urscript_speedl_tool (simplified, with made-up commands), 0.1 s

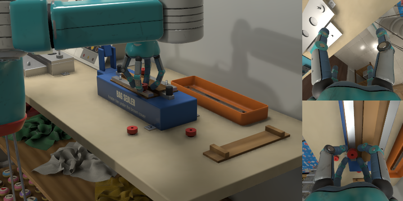R -29 407 1194, -1 100 0, 97 1 -25, 36, tips 0 -24 123, 25 0 123, 0 25 123, -25 0 123. L -423 305 1494, 0 100 0, 63 0 -78, 126, tips 0 73 123, 73 0 123, 0 -73 123, -73 0 123. Camera 495, -1 35 94, 100 2 0

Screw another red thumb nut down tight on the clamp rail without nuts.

right: speedl(in_tool([-0.001, 0.001, -0.005, 0.01, 0.03, -2.20]), a=5)
right: rq_move(190)
right: set_thumb([0.000, 0.027, 0.001])
right: set_index([-0.039, 0.000, 0.001])
right: set_middle([0.000, -0.031, 0.000])
right: set_ring([0.039, 0.000, 0.008])
left: speedl(in_tool([0.000, 0.000, 0.000, 0.00, 0.00, 0.00]), a=5)
left: rq_move(0)
left: set_thumb([0.000, 0.000, 0.000])
left: set_index([0.000, 0.000, 0.000])
left: set_middle([0.000, 0.000, 0.000])
left: set_ring([0.000, 0.000, 0.000])
